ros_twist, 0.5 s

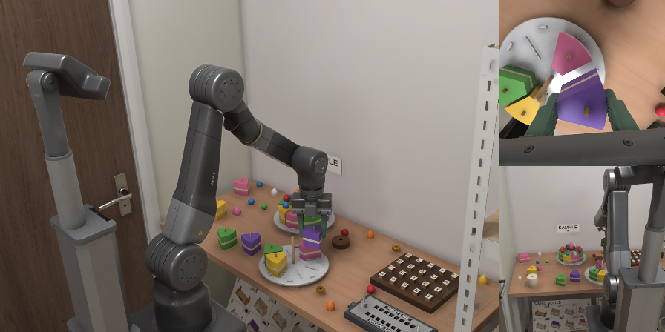R 488 -54 123, 0 0 -100, 62 -79 0, 53. Base. Camera -555 -1050 999, 58 70 -41, 75 -66 -7

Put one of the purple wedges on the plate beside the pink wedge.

twist: {linear: {x: 0.000, y: 0.001, z: -0.115}, angular: {x: 0.00, y: 0.00, z: 0.00}}
gripper: {position: 0.043}
cmd_vel: {linear: {x: 0.000, y: 0.000}, angular: {z: 0.000}}
